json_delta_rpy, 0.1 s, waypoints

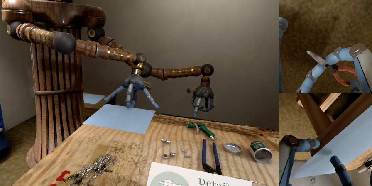R 657 231 869, 39 -40 -83, 58 -59 56, 45, tips 0 -33 178, 145 0 159, 0 32 179, -145 0 159. L 692 769 762, 0 0 -100, -92 -39 0, 12, tips 0 15 161, 115 0 177, 0 -16 161, -116 0 176. Camera 1556 -276 1269, -81 51 -30, 52 85 5

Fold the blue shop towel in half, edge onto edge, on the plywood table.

{"right": {"position": {"x": 0.4, "y": -0.7, "z": -0.3}, "grip": 0.12, "thumb": {"thumb_x": 0.0, "thumb_y": 13.1, "thumb_z": 0.7}, "index": {"index_x": 6.0, "index_y": 0.0, "index_z": -6.0}, "middle": {"middle_x": 0.0, "middle_y": -8.0, "middle_z": 0.0}, "ring": {"ring_x": -6.0, "ring_y": 0.0, "ring_z": -6.0}}, "left": {"position": {"x": 0.3, "y": -0.8, "z": 1.1}, "rotation": {"roll": -0.1, "pitch": 0.1, "yaw": -0.4}, "grip": 0.00, "thumb": {"thumb_x": 0.0, "thumb_y": -11.3, "thumb_z": -8.4}, "index": {"index_x": -0.1, "index_y": 0.0, "index_z": 0.1}, "middle": {"middle_x": -0.4, "middle_y": 17.6, "middle_z": -13.4}, "ring": {"ring_x": -0.1, "ring_y": 0.0, "ring_z": -0.1}}}
